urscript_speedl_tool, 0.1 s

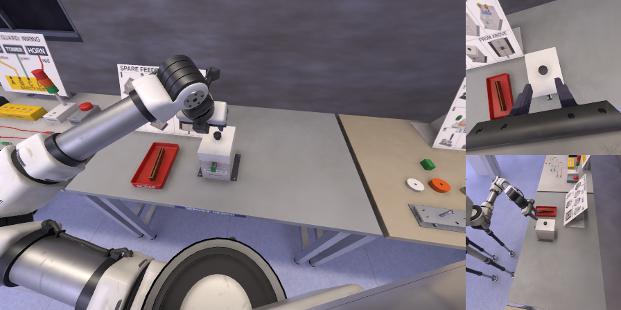R -62 324 395, 8 84 54, 99 0 -15, 46. Base. Camera 584, 0 75 66, 100 0 0

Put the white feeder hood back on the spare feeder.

halt
